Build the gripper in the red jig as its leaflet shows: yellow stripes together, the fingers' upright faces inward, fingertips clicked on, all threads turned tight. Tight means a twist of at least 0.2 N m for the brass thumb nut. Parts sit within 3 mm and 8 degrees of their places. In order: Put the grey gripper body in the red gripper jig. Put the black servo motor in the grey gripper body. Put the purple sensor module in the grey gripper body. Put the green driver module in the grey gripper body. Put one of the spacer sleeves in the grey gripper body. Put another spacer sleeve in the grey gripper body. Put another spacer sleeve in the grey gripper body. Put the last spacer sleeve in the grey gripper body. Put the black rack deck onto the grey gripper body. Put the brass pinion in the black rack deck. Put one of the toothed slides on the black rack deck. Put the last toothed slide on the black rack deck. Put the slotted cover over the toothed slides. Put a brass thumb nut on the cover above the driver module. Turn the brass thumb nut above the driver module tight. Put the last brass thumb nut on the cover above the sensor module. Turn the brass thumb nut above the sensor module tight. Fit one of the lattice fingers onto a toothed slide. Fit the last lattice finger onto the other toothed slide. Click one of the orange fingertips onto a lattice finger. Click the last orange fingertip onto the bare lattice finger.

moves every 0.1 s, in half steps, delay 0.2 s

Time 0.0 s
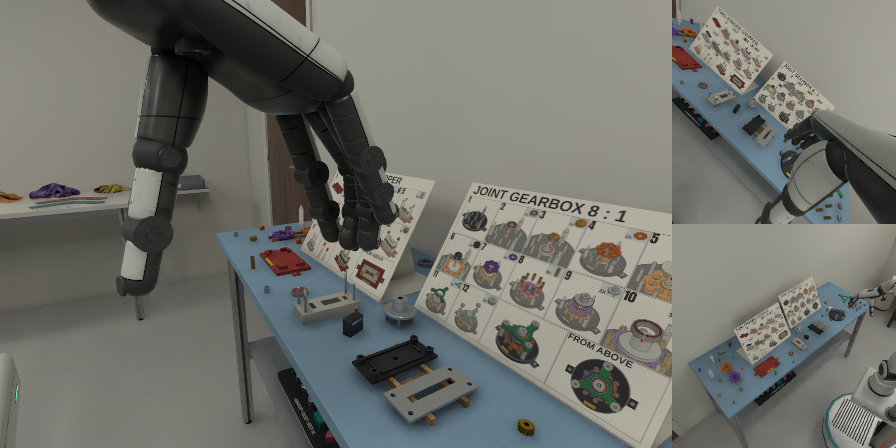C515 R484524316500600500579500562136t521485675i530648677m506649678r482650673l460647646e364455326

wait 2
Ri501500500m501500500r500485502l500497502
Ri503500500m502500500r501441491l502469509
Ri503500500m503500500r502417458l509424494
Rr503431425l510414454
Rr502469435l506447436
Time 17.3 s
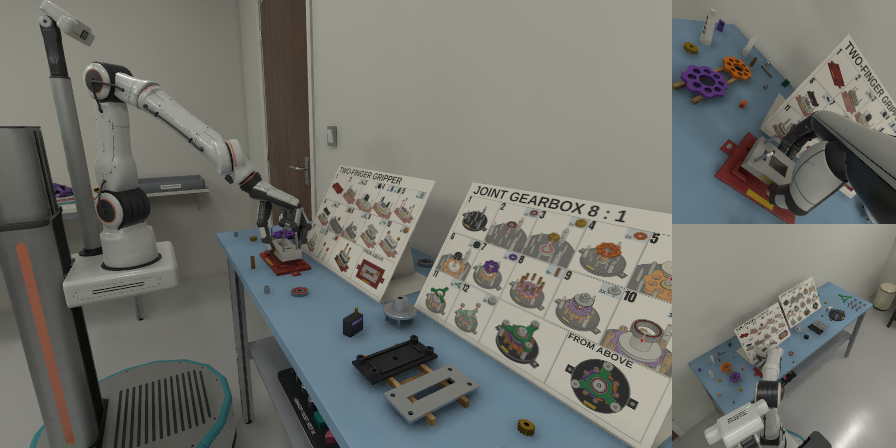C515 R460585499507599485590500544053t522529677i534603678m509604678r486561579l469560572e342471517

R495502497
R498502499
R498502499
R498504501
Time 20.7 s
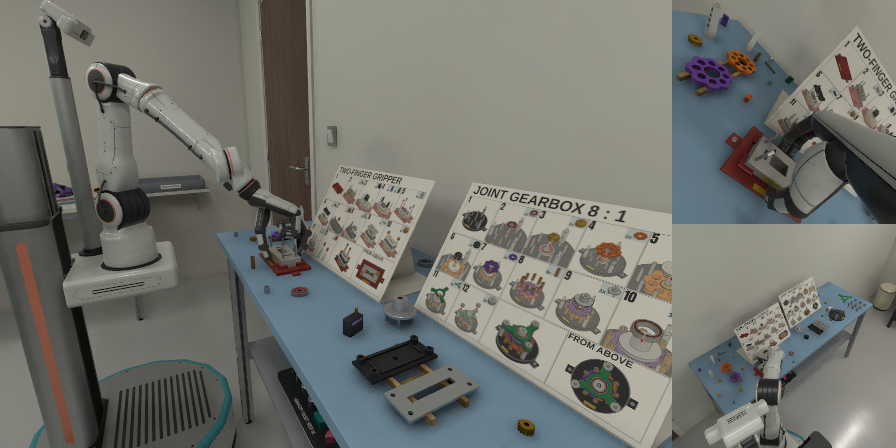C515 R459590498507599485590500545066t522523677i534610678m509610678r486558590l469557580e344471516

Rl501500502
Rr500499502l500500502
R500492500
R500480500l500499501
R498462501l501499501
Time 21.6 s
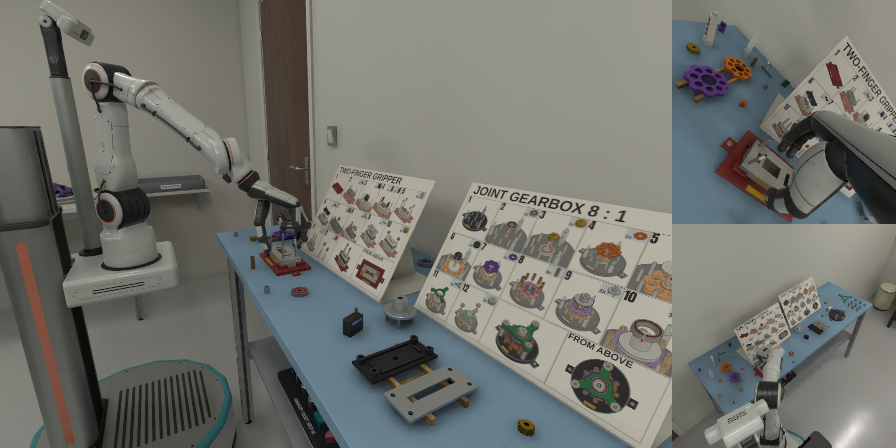C515 R459582498507599485590500545066t522522677i534610678m509610678r486557594l470556584e340470518

hold
hold
R498500501
hold
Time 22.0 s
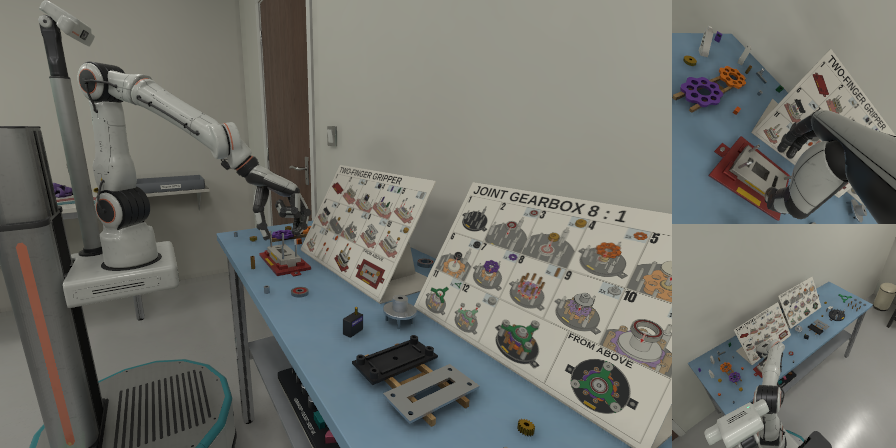C515 R459574498507599485590500544066t522522677i534610678m509610678r486557594l470556584e337470519

Rt500499500i500502500m500499500
Rt499491501i497512502m499487495
R500500500t499478502i493523502m498464471
Rt500468500i491531499m499455443
Rt501474498i492520498m501472445
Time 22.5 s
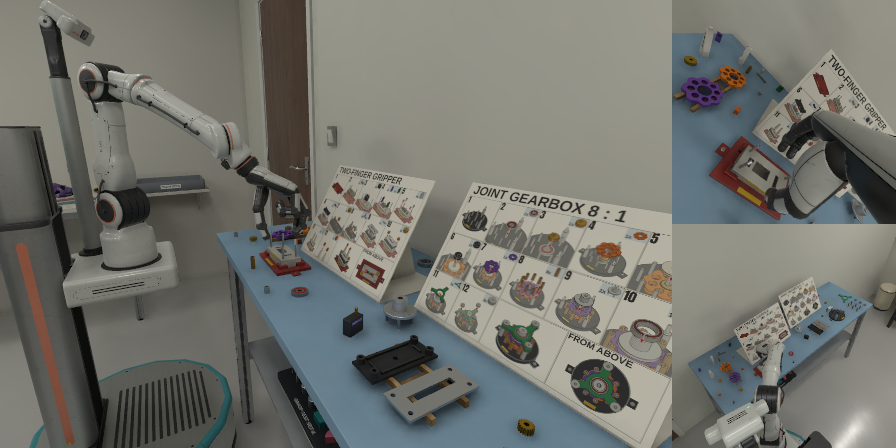C515 R459574498507599485590500545069t522520677i533614679m509606677r486557594l470556584e337470519

Rt500484497i494514496m502489465
Rt500494498m501499485
Rm500499491
Ri500501500
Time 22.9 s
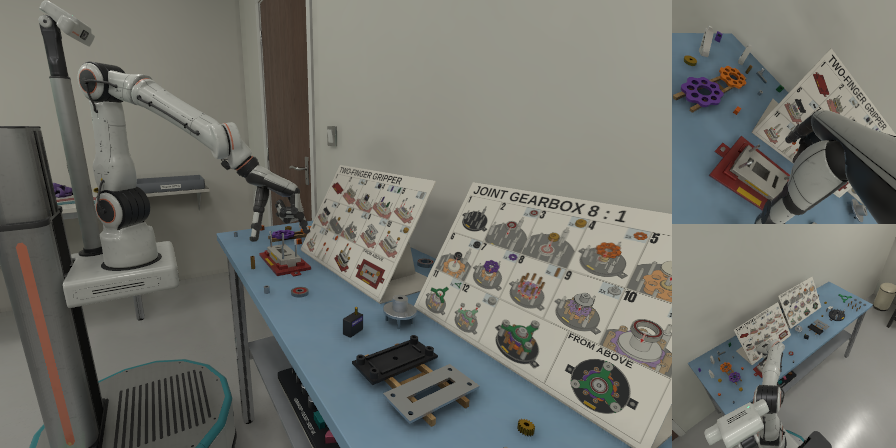C515 R459574498507599485590500545096t521487676i523645678m508563614r486557594l470556584e337470519

hold
hold
R508494483498504501500t500509502i500496502
R519490463496512501500t500515502i500491501
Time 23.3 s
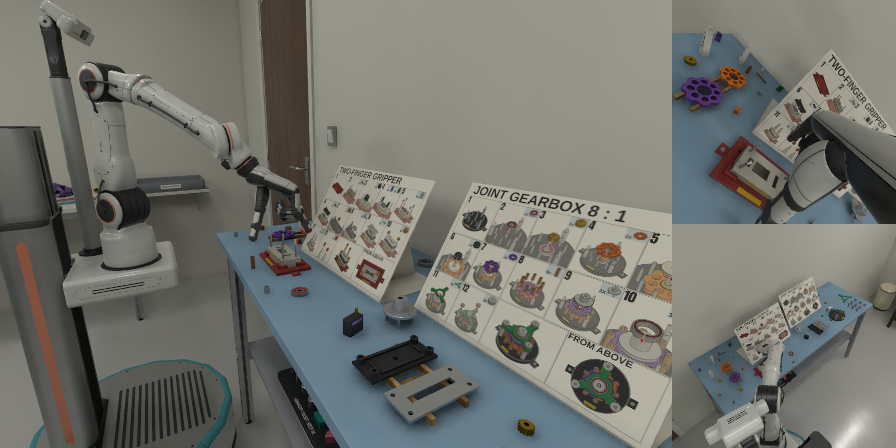C515 R459574498507599485590500545099t521484675i521648676m508562606r486557594l470556584e337470519

R532482439494520502500t500514501i500489501
R543476417492526500500i500489500
R551470400492530500500i500488500
R553468395492534500500t500497498i500488500
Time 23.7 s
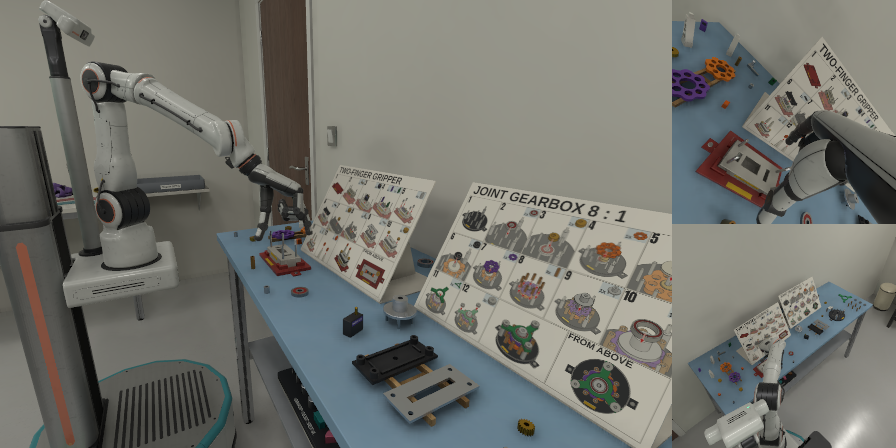C515 R463573491505598482593502537082t521497677i522637678m508562605r486557594l470556584e340471518

R554462391491538498500t500486498i500488500
R550462392493538496500i500488500
R549468388493540496500i500488494
R547480389493542496500i500488488
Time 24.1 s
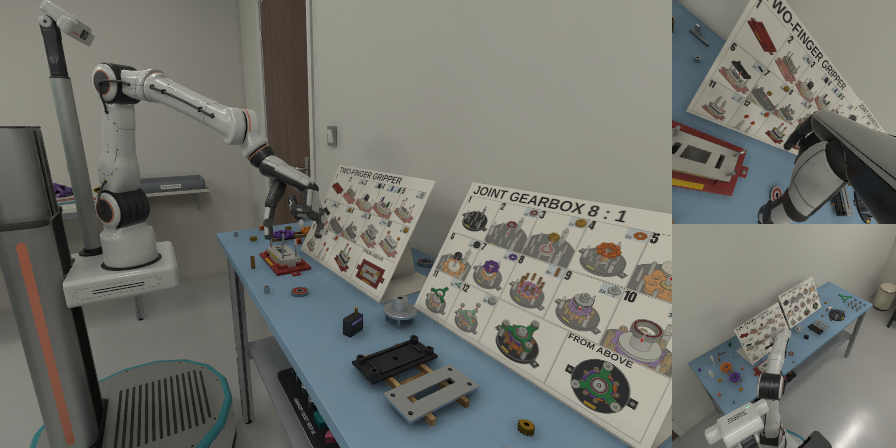C515 R475566468499597477599504513075t521495677i522622678m508562605r486557594l470556584e351472512

R550494390491542496500i502488480
R550506390489542497500i502489485
R552516390489542499500t500501500i501496496
R550522390489540499500t500510502i499500503m500500499r500501499l500500499
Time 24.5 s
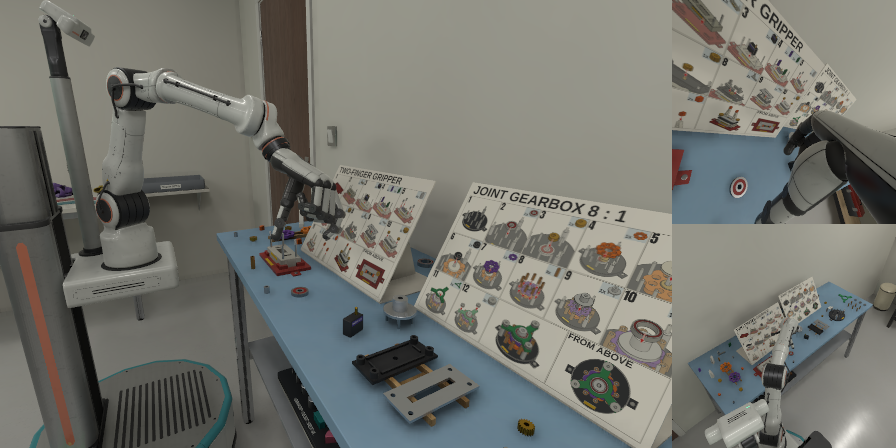C515 R486562444493597476598503482073t522488676i522604665m508562605r486557594l470556584e365477505

R550528392489538499500t500502500i500498498m501500500r500501500l500500501
R548532399490536501500t500505500i501499496l500500501
R542536413490532501500t500508499i501499497m500500501
R534540428490526501500t499510499i500497499
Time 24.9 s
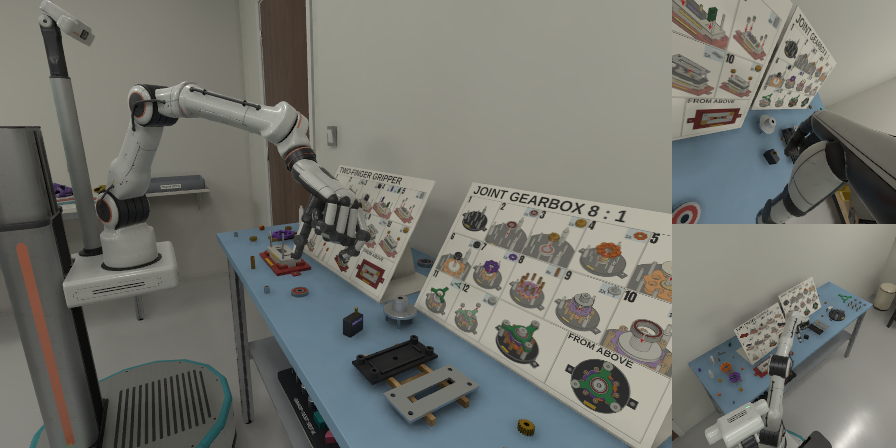C515 R498568417483595475586502450065t522494677i523598658m509562605r486557594l470556584e388494491

R520536455492516500500t500510500i500497500
R510532476494508500500t500511500
R504518491t500513500
Rt500513499
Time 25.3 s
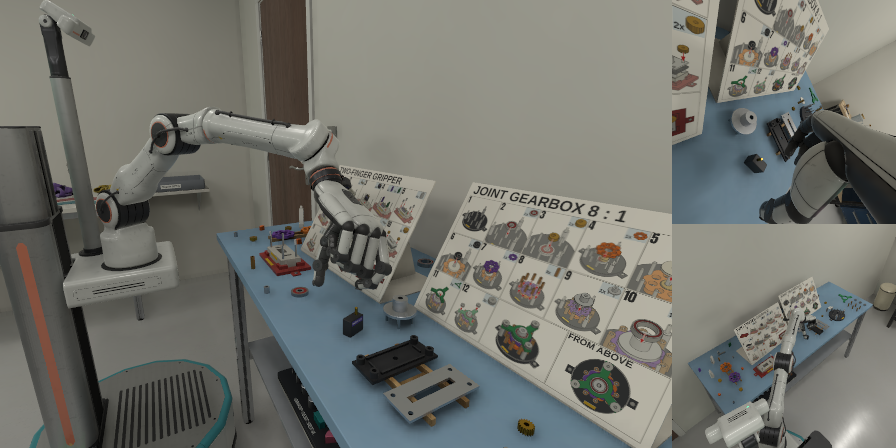C515 R504577404477594475577502436052t521505677i524596656m509562606r486558594l470556585e398507486

Rt500513493
R499498502500500500500t501514485
Rt502515480
hold
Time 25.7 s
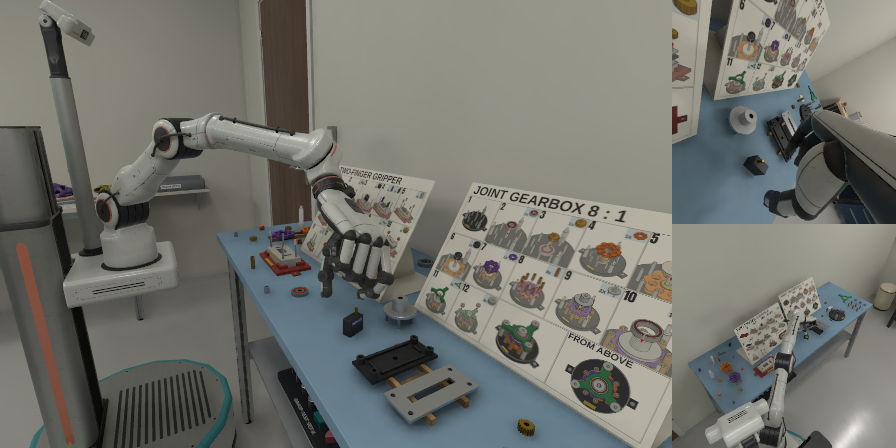C515 R504578403478594474576500435037t522521675i524596657m509562606r486558594l470556585e399508486

Rt500505496i500498499
Rt499501504i501492497m500500497r500500497l501500497
R496496501t500498499i500499500m500500499r500499500l501500500
Rt501500496i500502501m500500501
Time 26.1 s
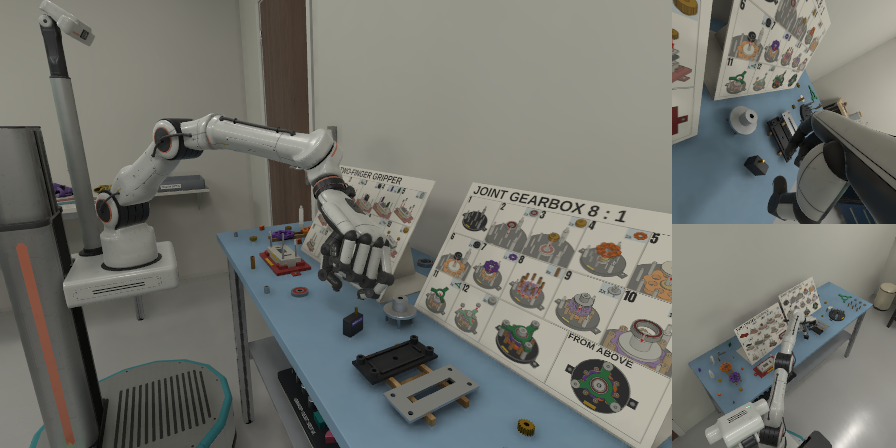C515 R505578403477594474576501435022t523535656i524596656m509562606r486558594l470556585e399508485

R496496501t501500496m500500502l500500501
Rt501503499
hold
Rt500502500
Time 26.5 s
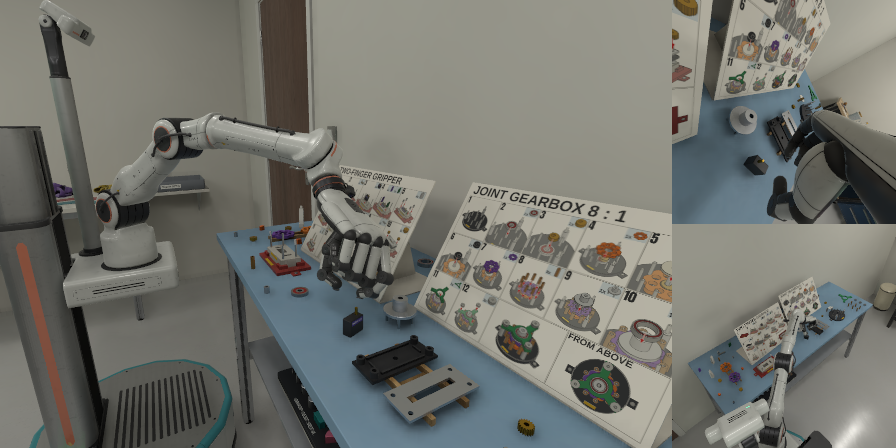C515 R504578403477594474576501435021t524536655i524595656m509562606r486557594l470556585e399508486

hold
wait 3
R501516504499502498500
R506536507499506498500
R505556505
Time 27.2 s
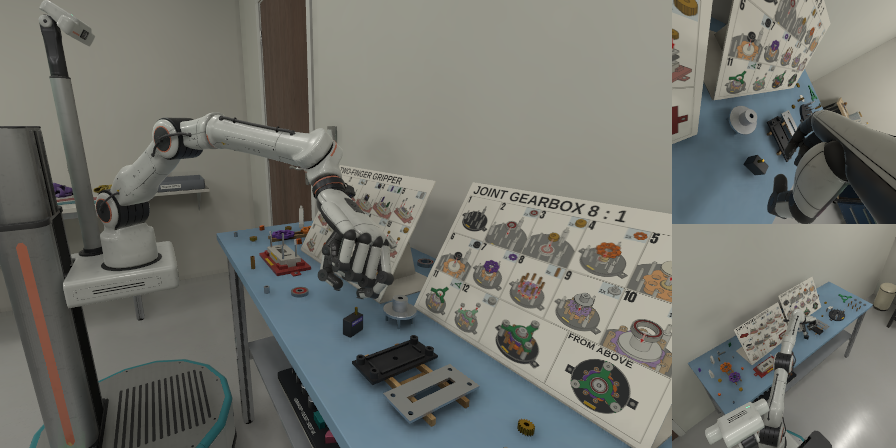C515 R505579403478594474576500435019t524538655i524595656m509562606r486557594l470556584e399508486

R503562503498502501500
R499554502
R499534502
R498514501
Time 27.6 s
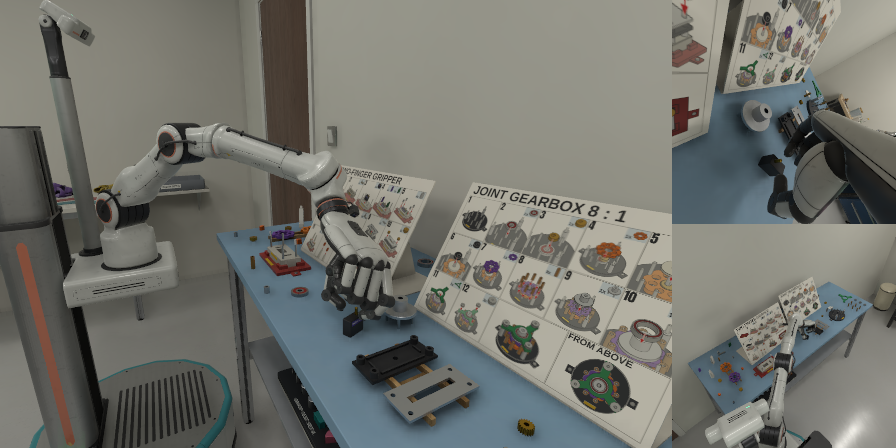C515 R506592404476594475574500433019t524538655i524595656m509562606r486557594l470556584e401511485

hold
R498498501
Rt500502500i500497500
Rt501508500i501492500
Rt500511500i501488500
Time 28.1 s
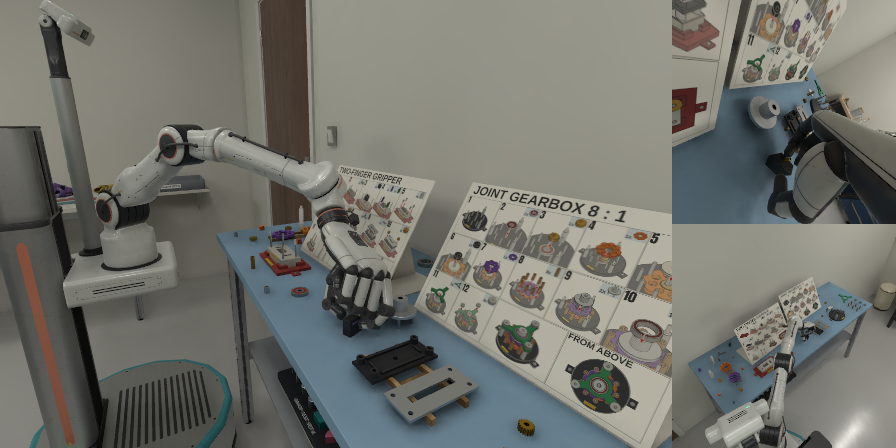C515 R506594404477594474574500433019t524538655i524595656m509562606r486557594l470556584e402512485

Rt500510500i500494500
Rt500506500i500495500
Rt500495499i500498499m500500499
Rt501498497i502493496m500500496r500501497l500500497
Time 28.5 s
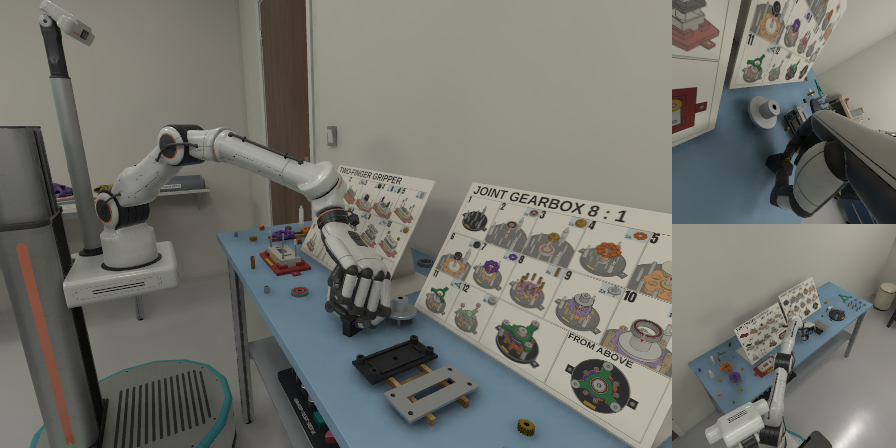C515 R506594404477594474574500433005t524548655i525586657m509562605r486557594l470556584e402512485

Rt501504495i502489494m500499495r500500496l501500496
Rt501508496m500500495r500500496l501501496
Rt501512497i501490497m500500495r500500496l501501496
Rt501511497m500500496r500500496l501501496
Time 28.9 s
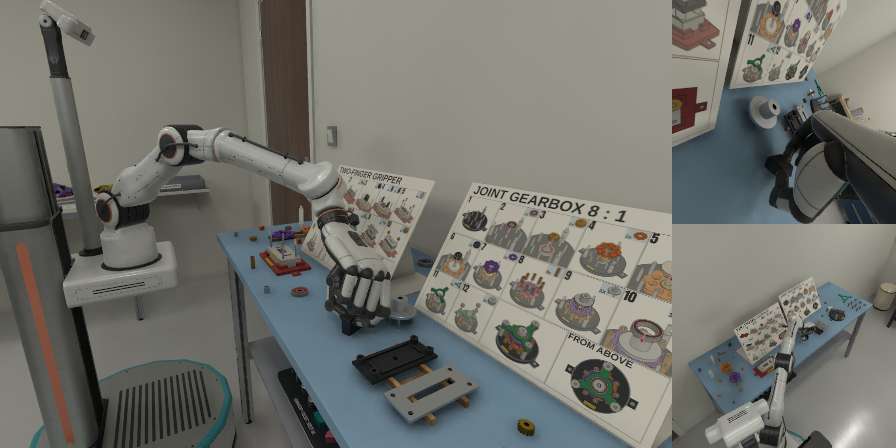C515 R506594404477594474574500433005t525545653i526582655m509561600r486557590l470556581e402512485

Rt501511497m500500496r500500496
Rt501511496i502489495m500500496r499501496l500501497
R498494501i502490495m500500496r499501496l500501497
R498482501t501509497i502490496m500500496r500501496l500501497
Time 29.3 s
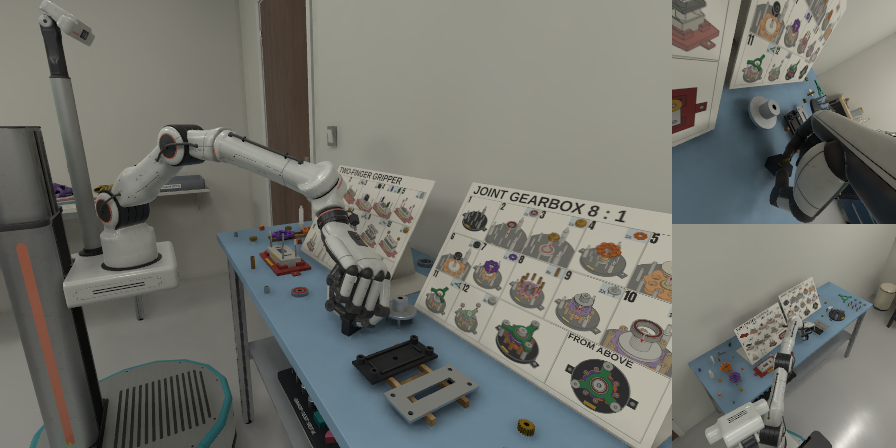C515 R506594404477594474574500433004t525546654i526582656m509561595r486557586l470557577e402512485

R497468503i502491496m500501497r500501497l500501497
R493458506500502500500t501508497r500502498
R491454513502508499500i501492496m500502498r499502498l500501499
R482450530503518497500t501507497r499502499
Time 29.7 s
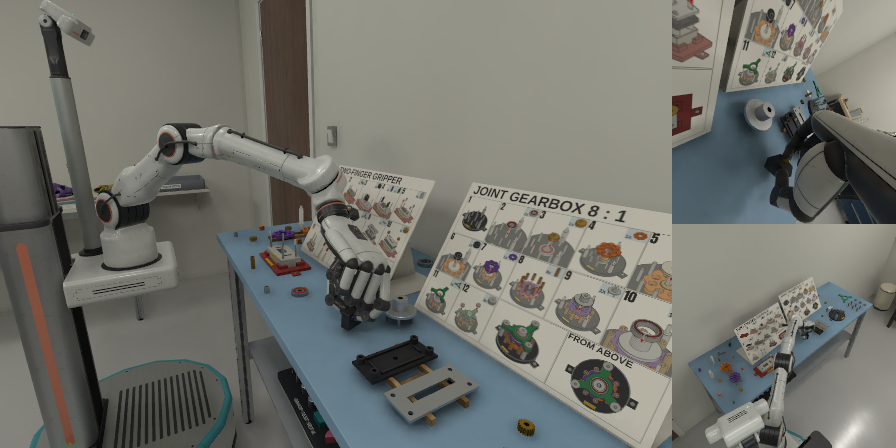C515 R505590404477594474574500433004t525546654i526582657m509562591r486558581l469559573e401511485

R470446548503530497500i501493496r499502499
R456440565504542499500
R449440577506548498500i501493497
R446442582506552498500
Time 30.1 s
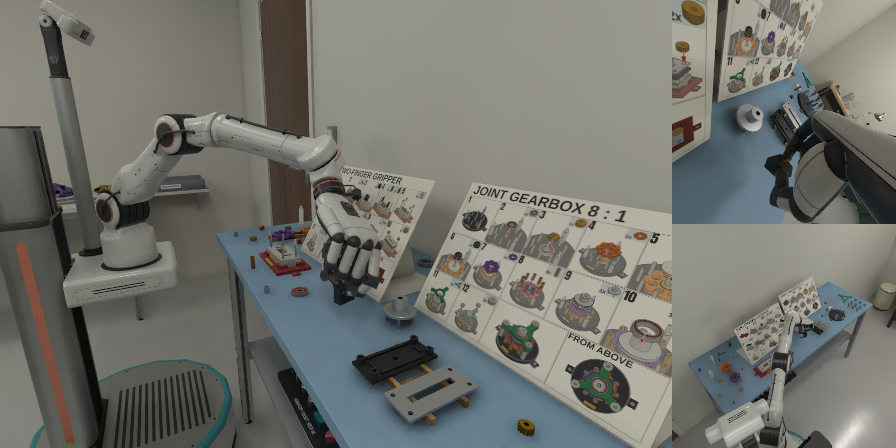C515 R501580412476595480562500422005t525546654i526582656m509564589r485560580l469559572e399505489

R444446582506552498500
R442452581506552498500
R440456580508554500500
R438458582508554500500
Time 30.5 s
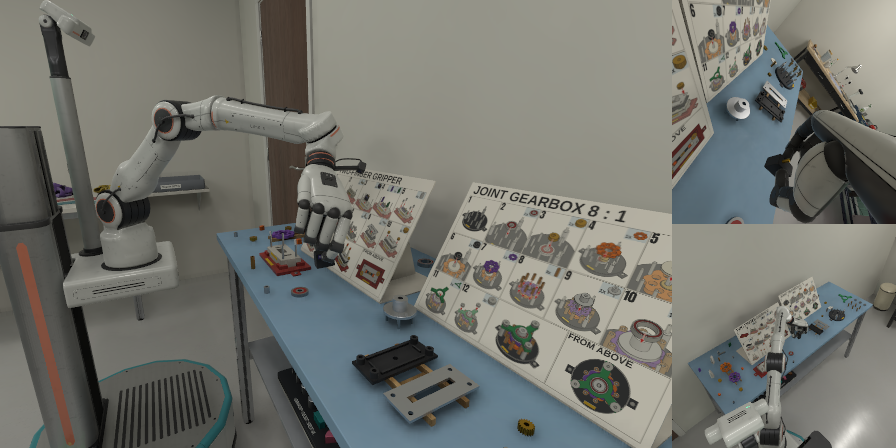C515 R490568429475597493529501404005t525546654i526582657m509564589r485561580l469559572e394497498

R440462580506554500500
R438466580507554502500
R438474580509554502500
R438484582507556502500
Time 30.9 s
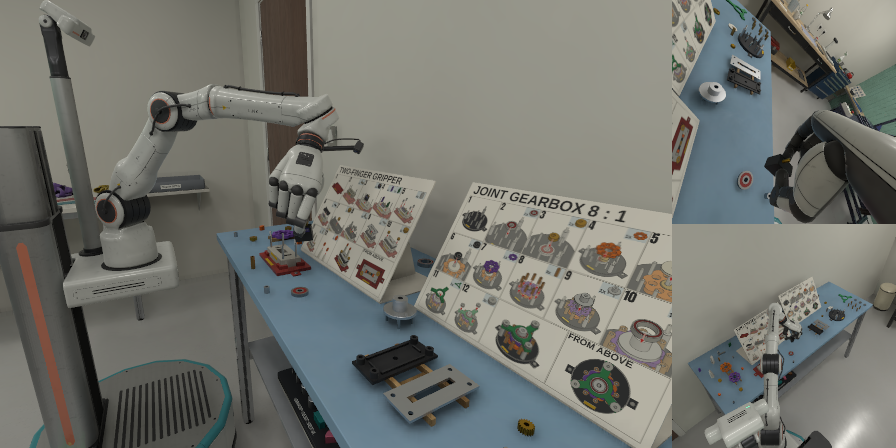C515 R475559449480598508484505401005t525546654i526582657m509564589r485561580l469559572e388490505

R443496583506556507500
R451510589507554509500
R458524593505552511500
R468536592504550513500
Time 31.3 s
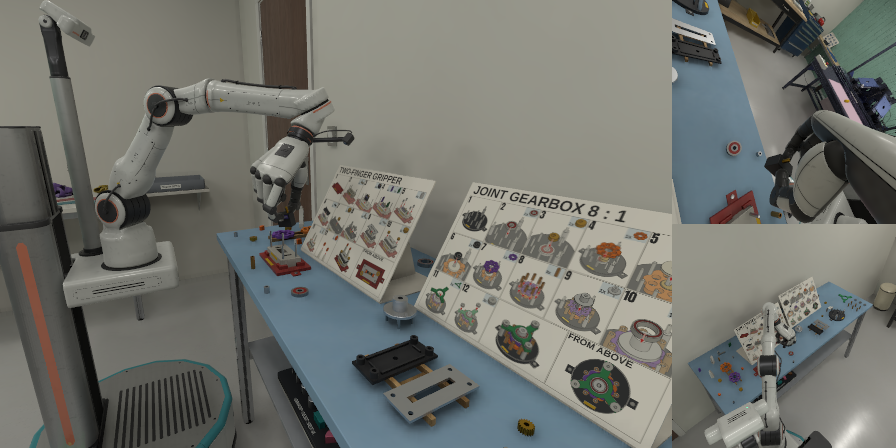C515 R464558468486597518445508417005t525546654i526582657m509564589r485561580l469559572e385487509

R476548596503548518500
R483556594503544518500
R490562588505540517500
R492566575506534515500
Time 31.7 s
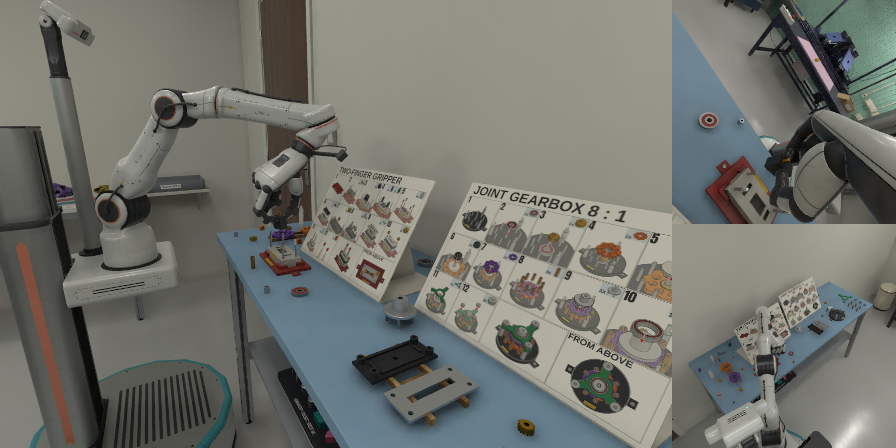C515 R459565486485596523422503438005t525546654i526582657m509564589r485561580l469559572e388489511

R495562555506526513500
R495552535505516509500
R496540516
R497520503
